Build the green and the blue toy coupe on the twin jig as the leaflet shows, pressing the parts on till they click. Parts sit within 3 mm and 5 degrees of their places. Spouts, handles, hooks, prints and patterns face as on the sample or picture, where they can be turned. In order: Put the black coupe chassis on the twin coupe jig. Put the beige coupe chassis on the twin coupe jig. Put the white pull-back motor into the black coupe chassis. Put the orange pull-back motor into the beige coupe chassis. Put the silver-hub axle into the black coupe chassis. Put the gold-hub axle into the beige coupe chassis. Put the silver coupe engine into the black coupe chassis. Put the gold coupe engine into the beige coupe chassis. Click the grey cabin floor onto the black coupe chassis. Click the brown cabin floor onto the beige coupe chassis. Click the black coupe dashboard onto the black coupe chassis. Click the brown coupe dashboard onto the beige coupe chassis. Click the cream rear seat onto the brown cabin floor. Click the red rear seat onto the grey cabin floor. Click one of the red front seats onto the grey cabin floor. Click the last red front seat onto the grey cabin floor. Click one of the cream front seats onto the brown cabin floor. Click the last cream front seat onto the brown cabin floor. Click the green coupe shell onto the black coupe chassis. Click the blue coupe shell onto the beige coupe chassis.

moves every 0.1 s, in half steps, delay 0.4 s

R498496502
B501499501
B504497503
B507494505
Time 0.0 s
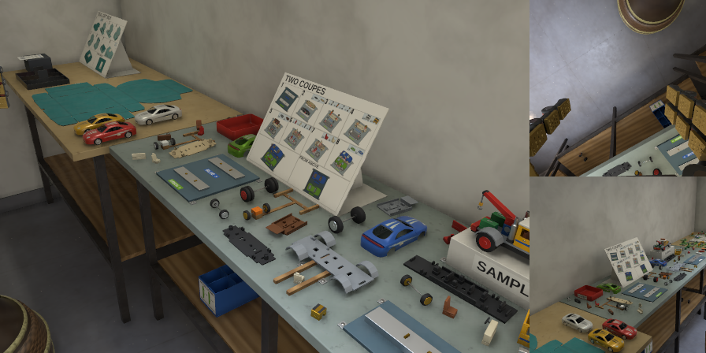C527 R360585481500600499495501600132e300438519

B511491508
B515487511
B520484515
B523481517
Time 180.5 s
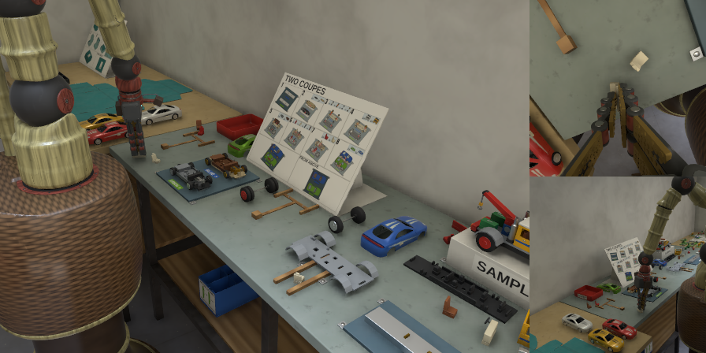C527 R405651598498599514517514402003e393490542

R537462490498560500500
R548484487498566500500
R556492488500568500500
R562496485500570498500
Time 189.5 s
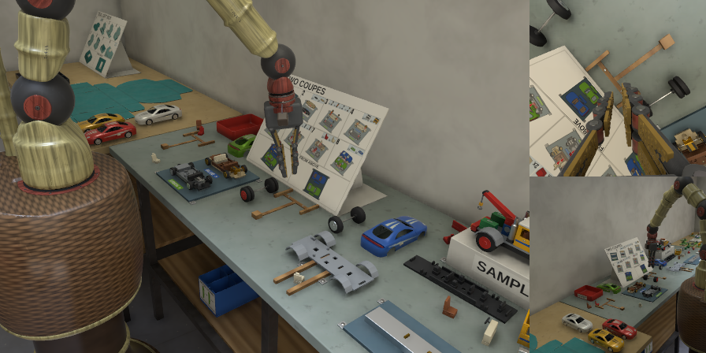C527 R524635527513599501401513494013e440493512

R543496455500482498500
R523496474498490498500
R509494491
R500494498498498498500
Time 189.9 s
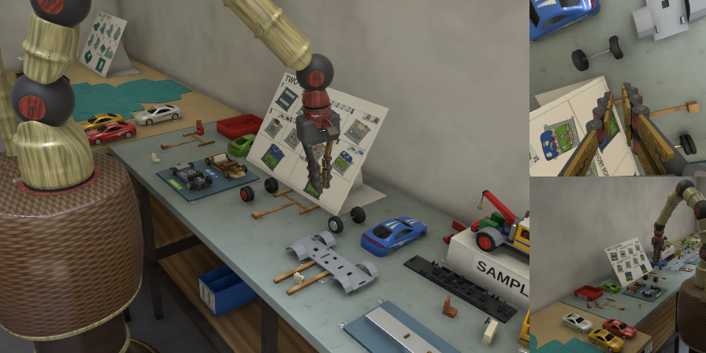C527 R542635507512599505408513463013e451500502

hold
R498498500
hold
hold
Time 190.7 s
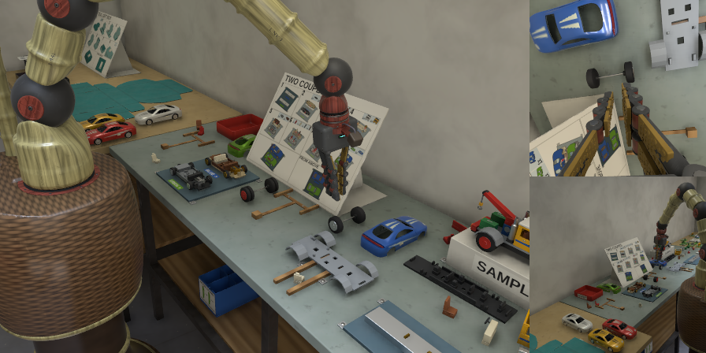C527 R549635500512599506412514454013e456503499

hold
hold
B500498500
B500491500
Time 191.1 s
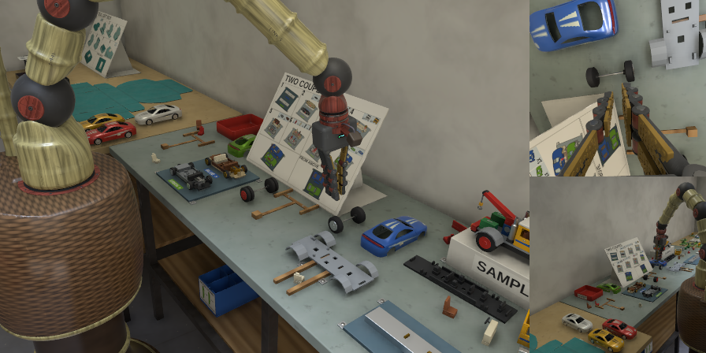C527 R549635501512599506412514454013e455503499

B499479500
R500496496 B499465500
B498454499
B498446499
B498441499
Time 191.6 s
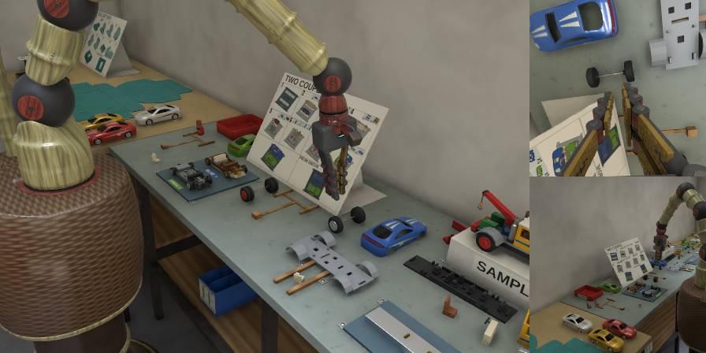C527 R549635500512599506412514454013e456503498

B498440500
B498442500
B498447499
B498455499
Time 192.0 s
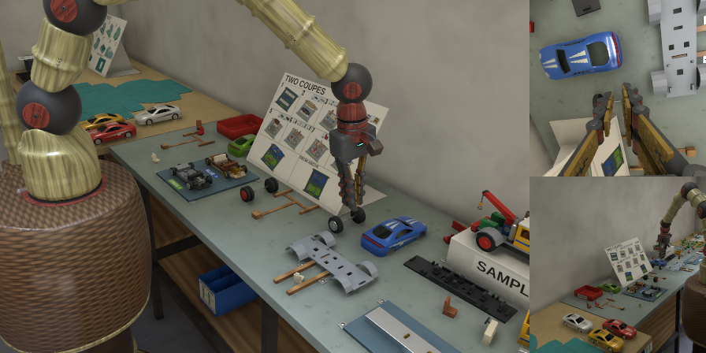C527 R559635485512599506412514455013e465503484

B498467499
B499480500
hold
hold
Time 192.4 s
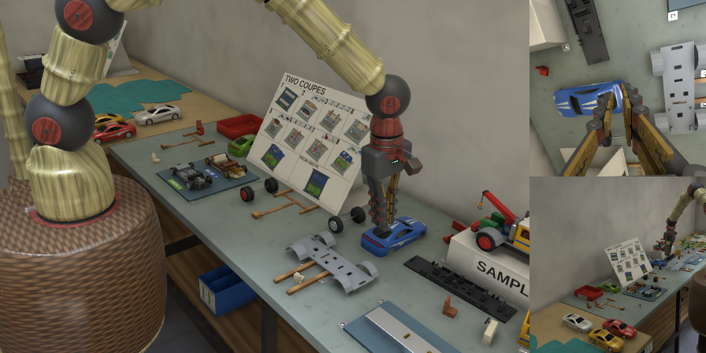C527 R572635466512599506412514455013e478503465

hold
hold
hold
R502498500500500500503
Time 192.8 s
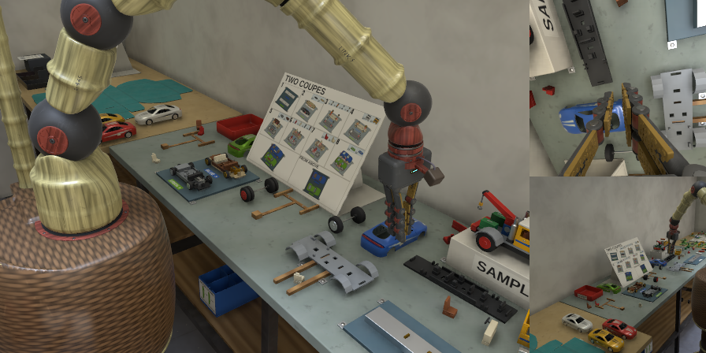C527 R577635458512599506412514455013e483503457

R507496509
R522496523
R538496535
R563498549
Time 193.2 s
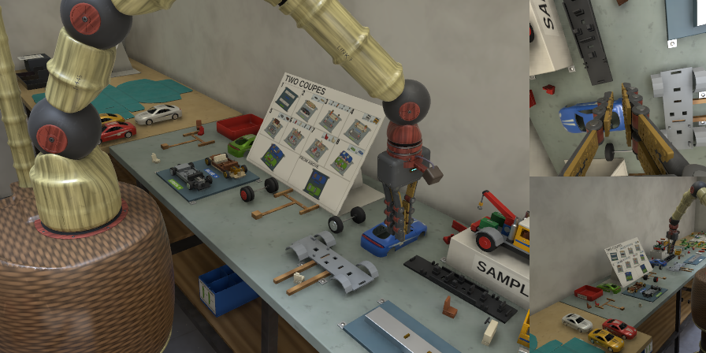C527 R576635458512599506412514455013e483503457

R583496562
R596496571
R602496578
R602496578
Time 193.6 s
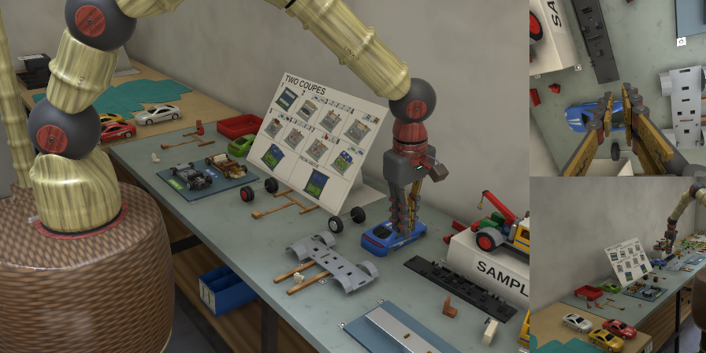C527 R581634462512599506412513455014e486505459

R600498578502500498500
R591506571
R578518559
R555532543
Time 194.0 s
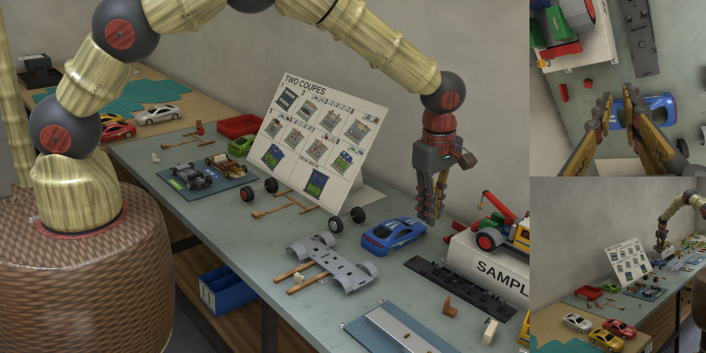C527 R597635473511599506412513455016e498517465

R535540528
R517532514
R504516504
R498502500
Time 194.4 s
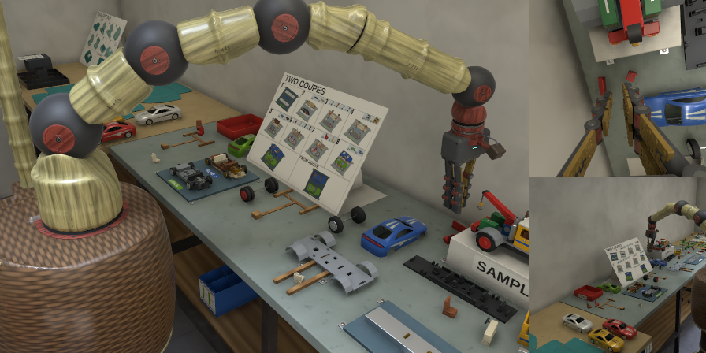C527 R619637489511599506412512455016e511536472

hold
hold
hold
hold
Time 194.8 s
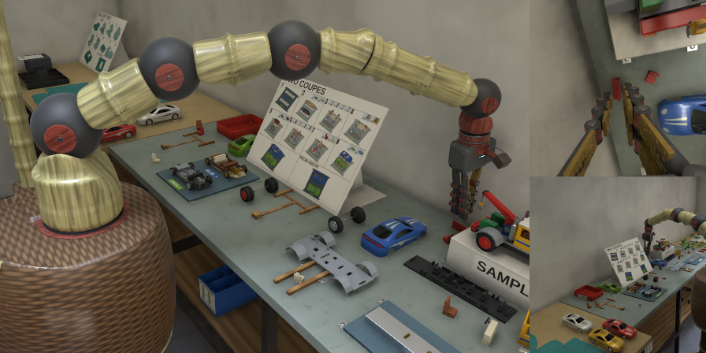C527 R624644493512599506412513455016e515547474

R496496500
hold
hold
R496504502
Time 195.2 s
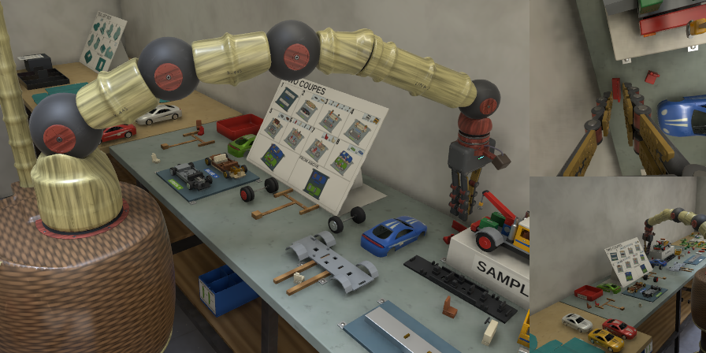C527 R624644493512599506412514455016e515547474

R494512503498498500500
R493522505
R495524506498498498500
R498522504
R498516502
R498514500
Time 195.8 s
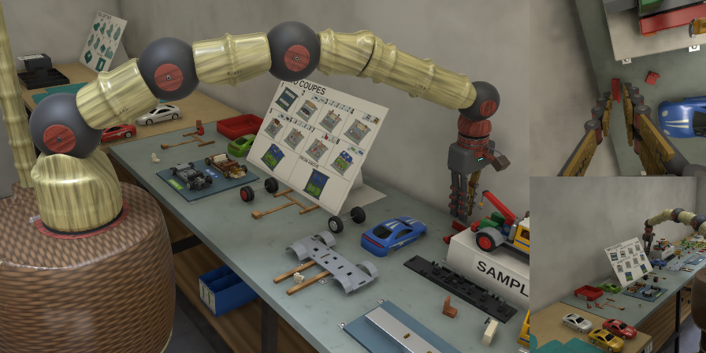C527 R624646493512599506412513455016e515547475

R498514500
R498512502
R498506502
hold
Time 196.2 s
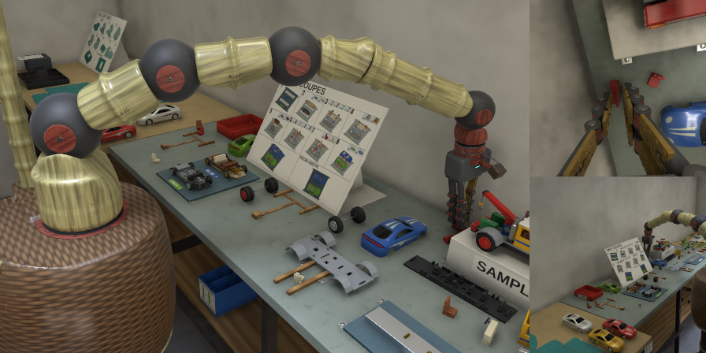C527 R624650494512599505412514454016e515550475

hold
hold
hold
R496496500500500500484
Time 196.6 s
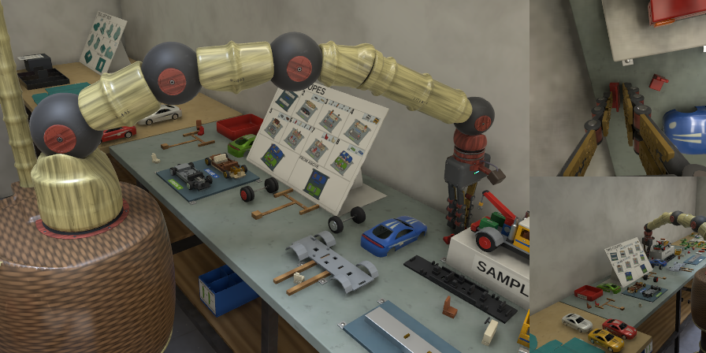C527 R625654494513599506412514454016e516552476

hold
hold
hold
hold
hold
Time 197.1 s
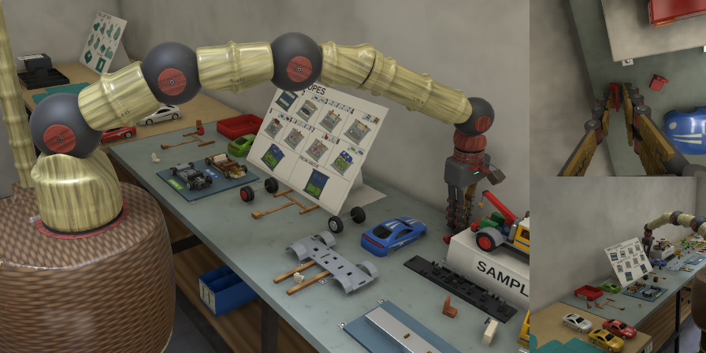C527 R625654494513599506412514454016e516552475

hold
hold
hold
hold
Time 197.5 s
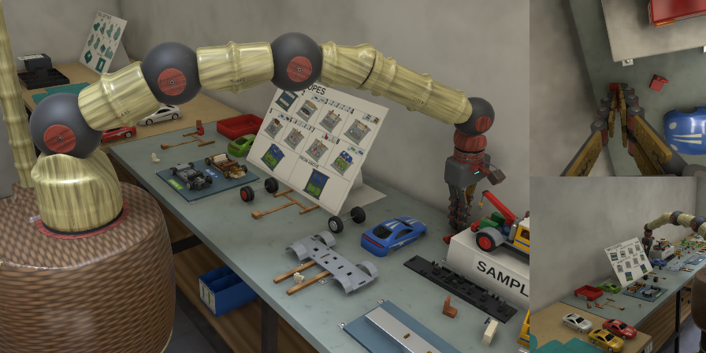C527 R625654494513599506412514454004e516552475

hold
hold
R496488500
R496476500
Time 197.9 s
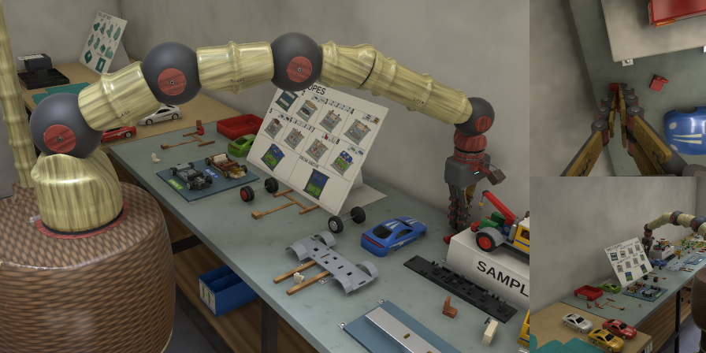C527 R625654494513599506412514454003e516552475

R492450499
R486430498
R466416494500502500500
R445420492500504502500
R416442492500508502500
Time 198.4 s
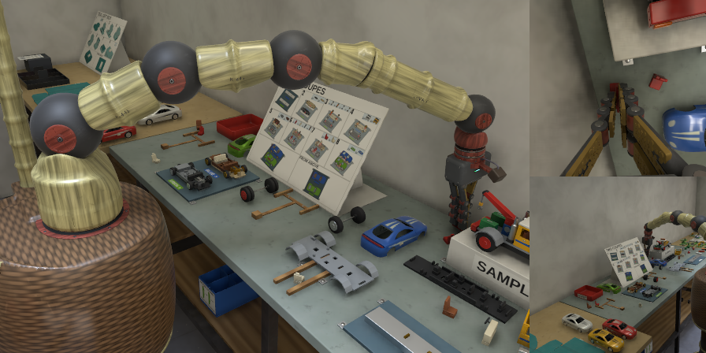C527 R625651494513599506412514454003e516551475

R398468496498510502500
R377488504498514502500
R366492513500520502500
R355494520500526502500
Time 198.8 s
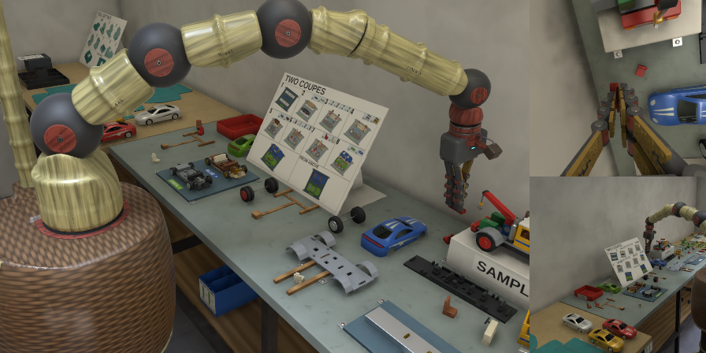C527 R617637493513599506412514455003e510536474

R354496525500530502500
R355498532500532502500
R357498536500536504500
R359498538500538504500
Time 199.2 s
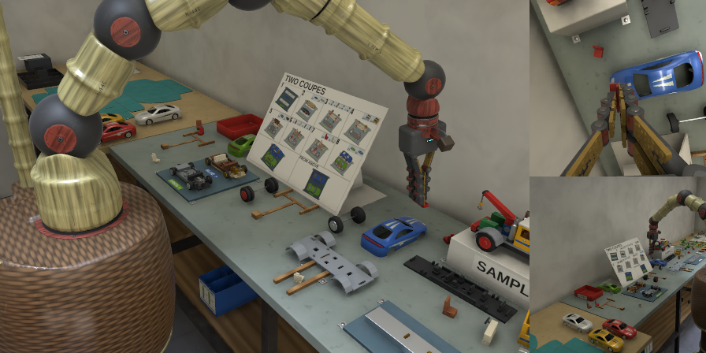C527 R593634494514599504407515466003e495515475

R358496540500540504500
R360496544500538502500
R362496547500538502500
R361498550502540502500
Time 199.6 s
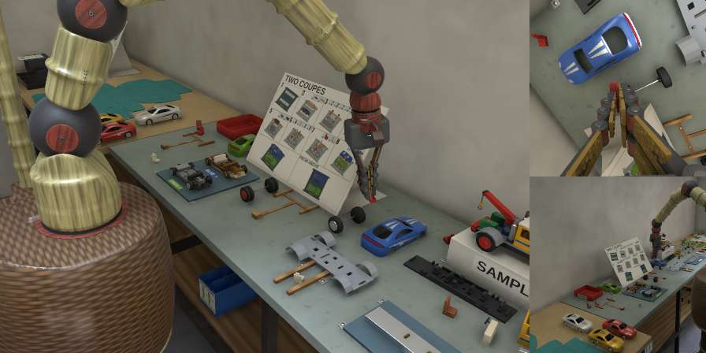C527 R568634500515599501402515485003e477501478

R363498553502540502500
R365498555502540502500
R367496555500538502500
R369496557500538502500
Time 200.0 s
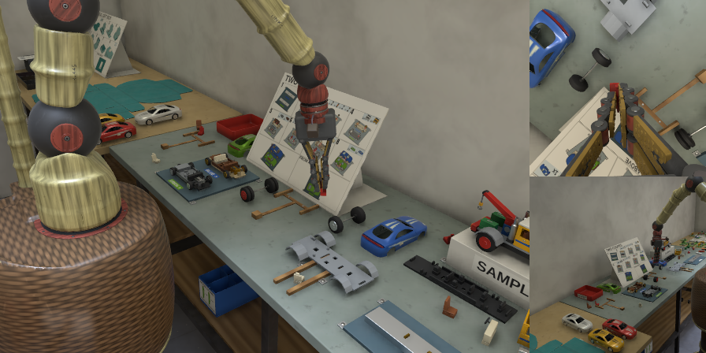C527 R537634510514599497402515514003e461492481

R368498559502540502500
R368498563502540504500
R370498566502538504500
R373496570502536502500
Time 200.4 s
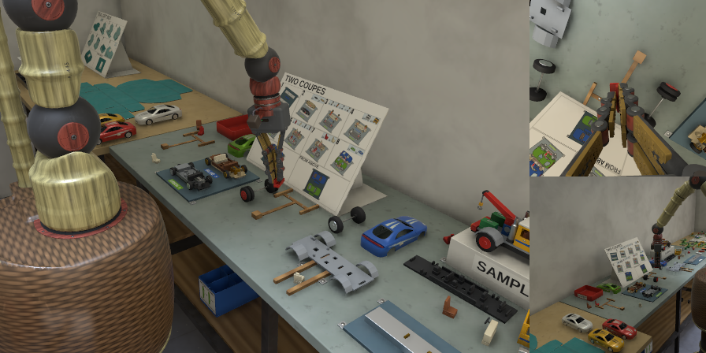C527 R513634520514599494408515537003e446487484

R375498572502534502500
R378496577502528502500
R380496581502524504500
R392500584502520502500
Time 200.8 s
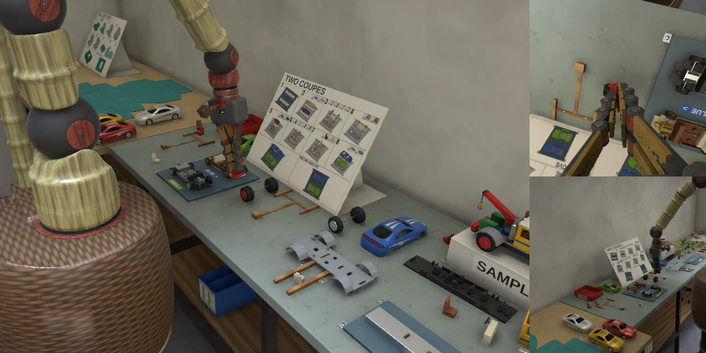C527 R484634534512599491423515562003e434485487

R406508584502516502500
R429524570502510502500
R455538555502506504500
R478540536502504502500
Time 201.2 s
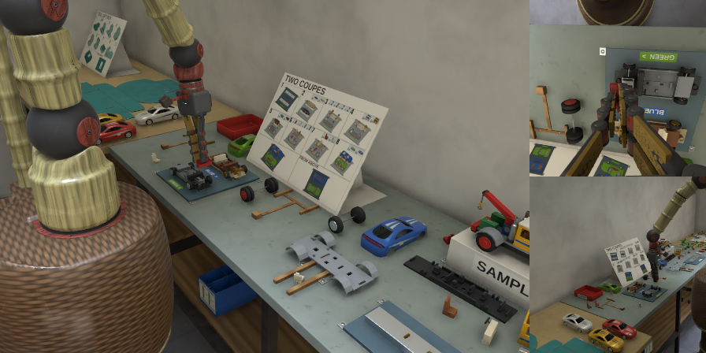C527 R462634547510599489435515575003e426486493

R492528519
R497512506
hold
R500496498502500500500
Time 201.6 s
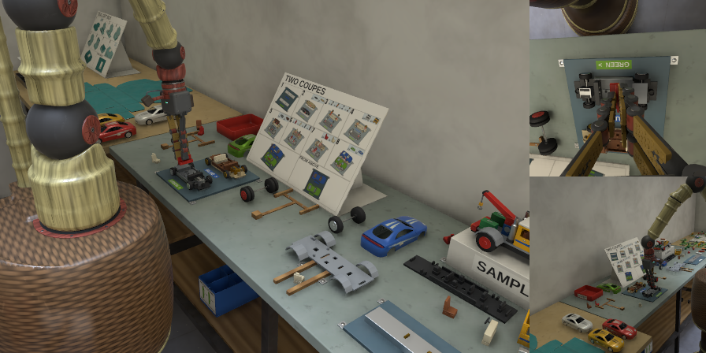C527 R447640563509599488442515580003e423490504

hold
hold
hold
hold
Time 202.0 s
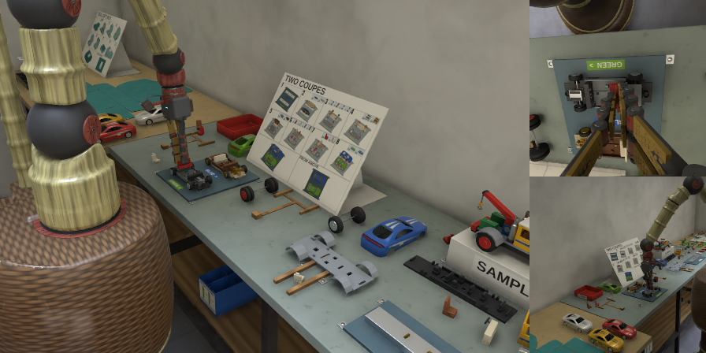C527 R446643564509599489442514580003e423493508

hold
hold
R500498496
R502498496
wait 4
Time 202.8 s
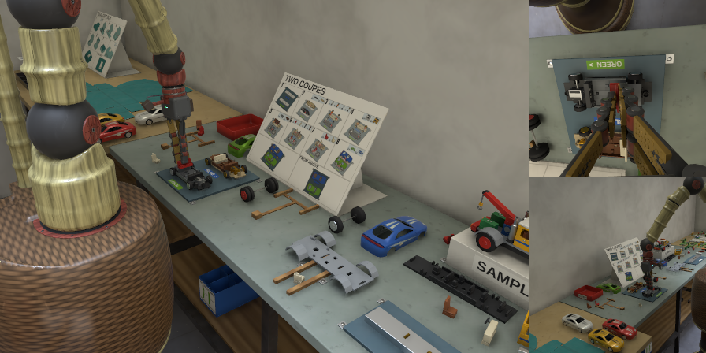C527 R446643564508599489442514580003e423493508

R498498500
R498502504
R497504506
R497504506
R495504506502498500500
hold
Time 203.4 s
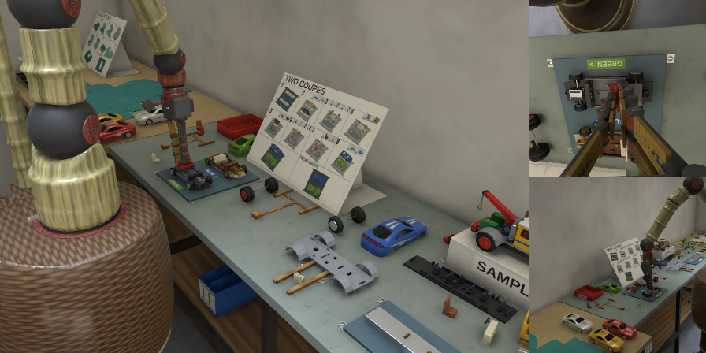C527 R447643564508599489442514580003e423493508

R498502500
R500502500
R500506500
R498504500
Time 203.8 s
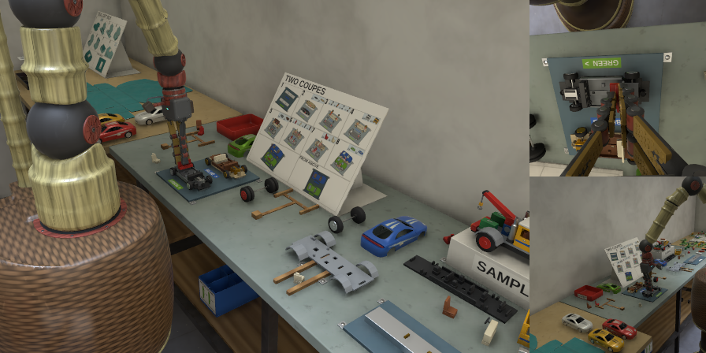C527 R446645566508599489442514580003e423494510

R498506500
R498510500
R498512500
R498516498
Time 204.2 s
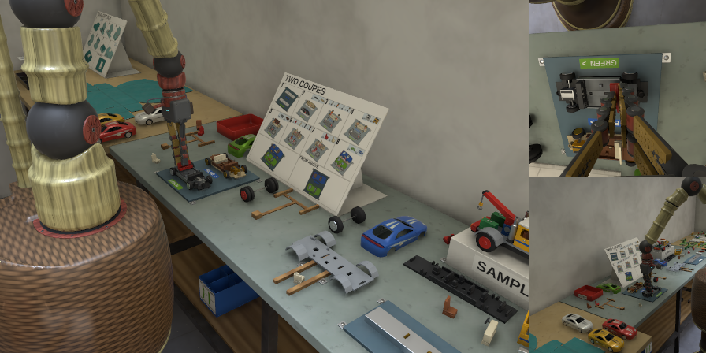C527 R446646566508599490441513580003e423494511

R500518498
R500520498
hold
hold
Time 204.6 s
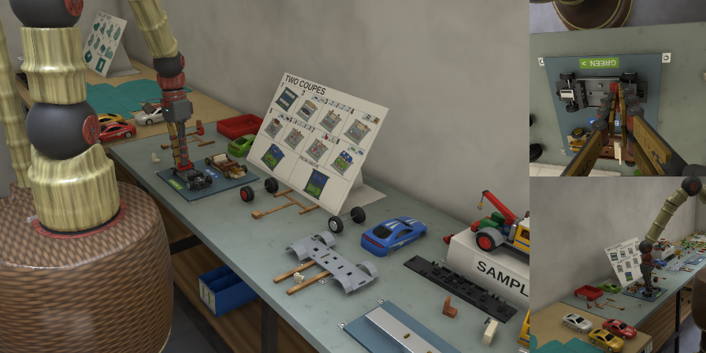C527 R446646567509599489441514580003e423495512

R498516498
R498510498
R498504498
R498496498
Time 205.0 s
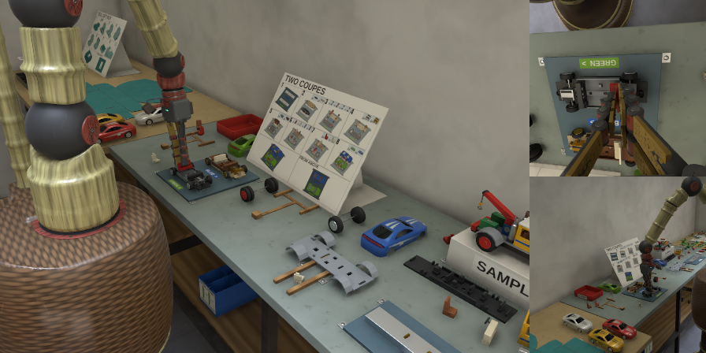C527 R446646567509599489441514580003e424495512

R498490498
R500488496
R501488494
hold
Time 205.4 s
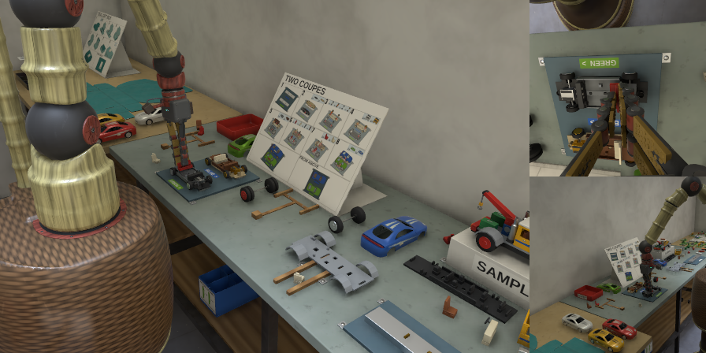C527 R446646567509599489441514580003e423495512

hold
hold
hold
hold
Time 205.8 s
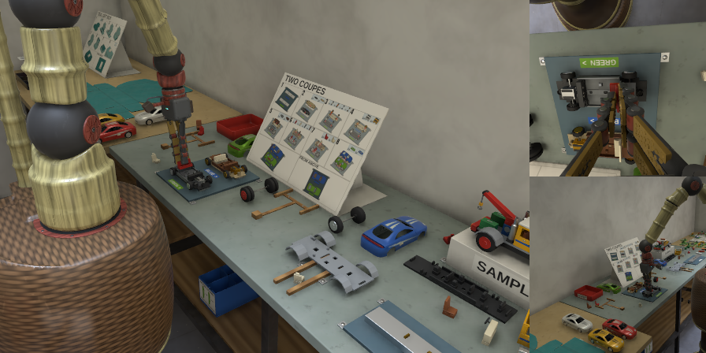C527 R446645567508599490441513580003e423494510

R500498496
R503500494
R503500494
R503500494
R500500496
R500502496
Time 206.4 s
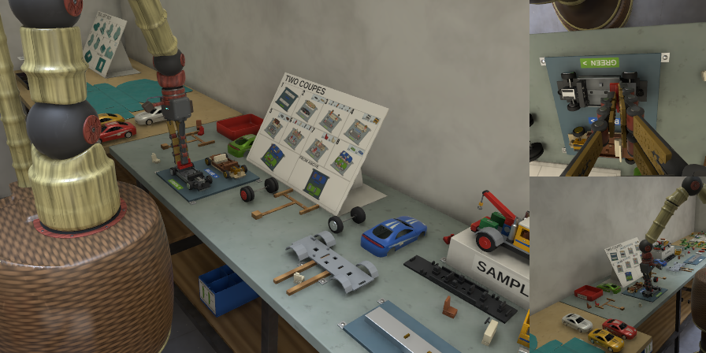C527 R446645566508599490441513580003e423494510

R500504498
R498506500
R498504500
R498504500
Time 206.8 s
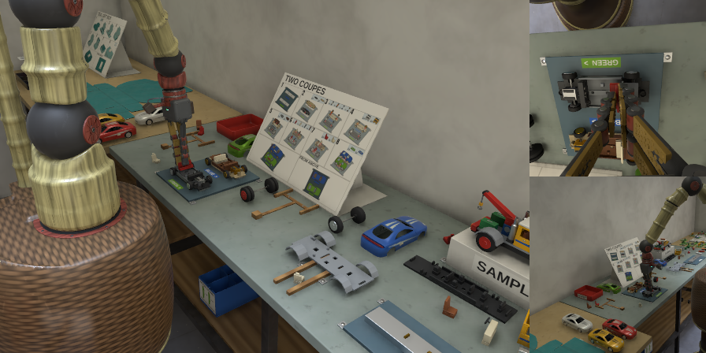C527 R446646566508599490441513580003e424494510

R500504498
R500506496
R500506496
hold
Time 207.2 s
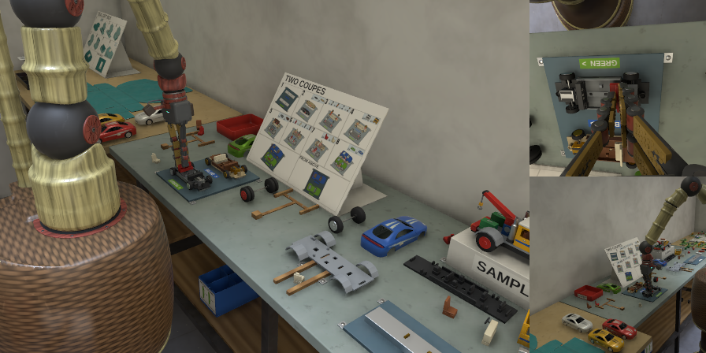C527 R446647566508599490441513580003e424495511

hold
R500504496
R500508496
R499512494
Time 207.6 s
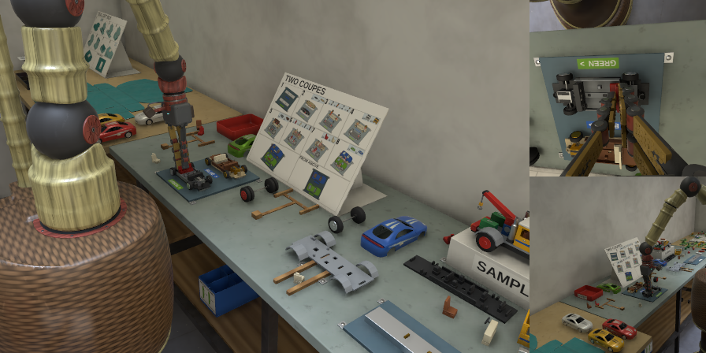C527 R446649566508599490441513580003e424496512

R499516494
hold
R499516494
R499514494
R499510494
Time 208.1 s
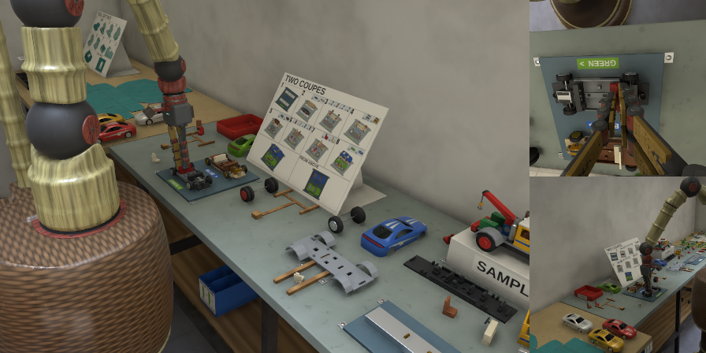C527 R446649566508599490441513580003e424496513

R499506494
R498502496
R500498496
hold
R500496496
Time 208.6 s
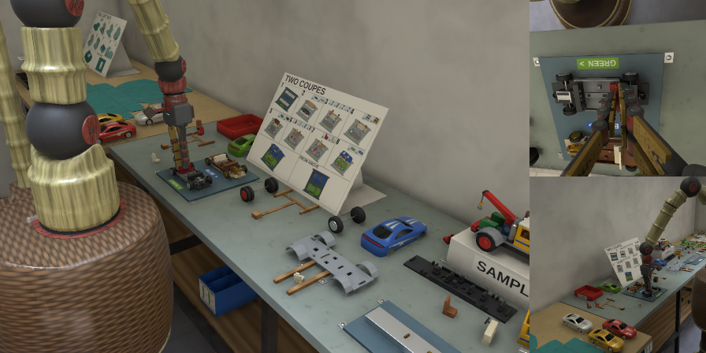C527 R446649566508599490441513580003e424496513

hold
hold
R498496496500500498510
R498496496500500498507
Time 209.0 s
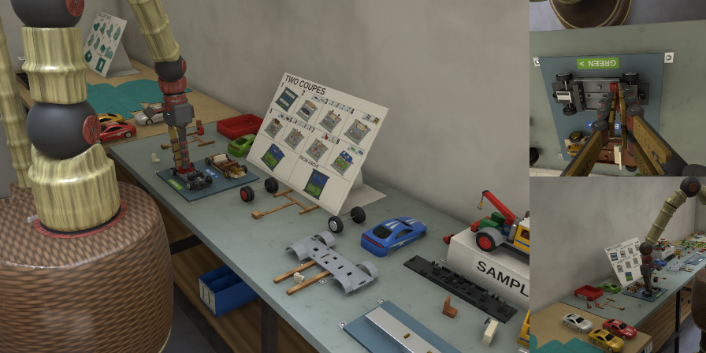C527 R446649566508599490441513580003e424496512

hold
hold
hold
hold
R498496498
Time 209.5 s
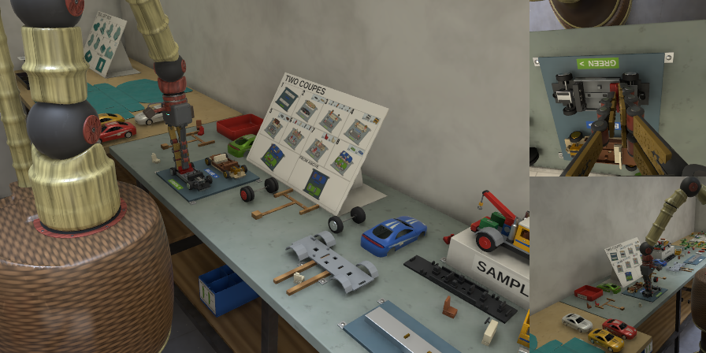C527 R446649566508599491441512580003e424495512

R498488498
R502472496
R507448495
R517440488
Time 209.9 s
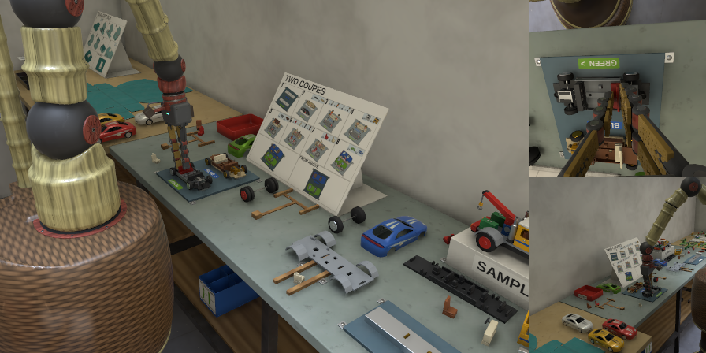C527 R446648566509599490441513580012e424495512

R537448478
R563468463500502500500
R588484452500504500500
R604494439500504500500
